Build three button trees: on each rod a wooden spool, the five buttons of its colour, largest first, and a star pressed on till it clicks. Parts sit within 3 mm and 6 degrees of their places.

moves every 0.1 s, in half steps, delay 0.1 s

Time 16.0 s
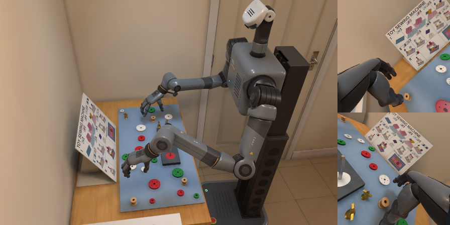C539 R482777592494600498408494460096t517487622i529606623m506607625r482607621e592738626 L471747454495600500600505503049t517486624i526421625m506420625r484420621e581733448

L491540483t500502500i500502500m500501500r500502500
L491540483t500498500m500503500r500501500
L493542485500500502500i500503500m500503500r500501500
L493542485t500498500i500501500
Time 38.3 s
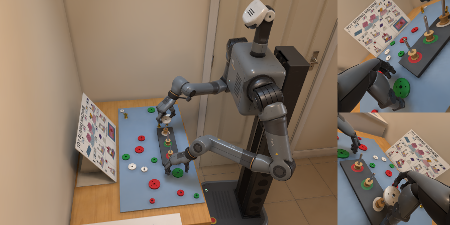C539 R501765560501600501414501449033t517512610i527580611m506545565r487542558e594741618 L517785489501600500599499488070t516499624i528407625m506419623r484415621e621732447

Lt501512498i501490498m500530461r502539451
Lm500513473r501518459
Li500499500m500504488r500503479
Lt500501500m500501494
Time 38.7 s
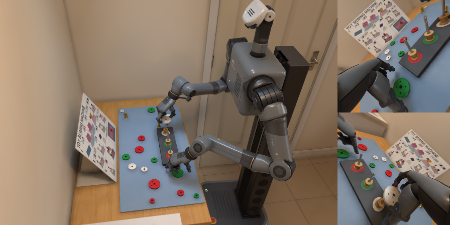C539 R501765560501600501414501449033t517512610i527580611m506545565r487542558e594741618 L517785489501600500599499488069t517512622i529398625m506456580r487460570e621732447

Lm500500496
Rt502505499
hold
R500502500 Lt500495501i499510501
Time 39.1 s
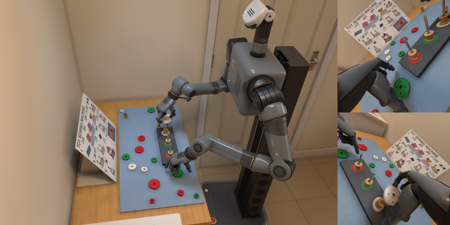C539 R501765560501600501414501449033t517512610i527580611m506545565r487542558e594741618 L517785489501600500599499488071t517513622i529395624m506456576r487460567e621732447

R500504502 L502504500t500489502i499515502
R500508502 L502506500t500489501i499514498
R500510500 L500506500t499489499i499510493
R502510500 L500504500t500489494i500504496
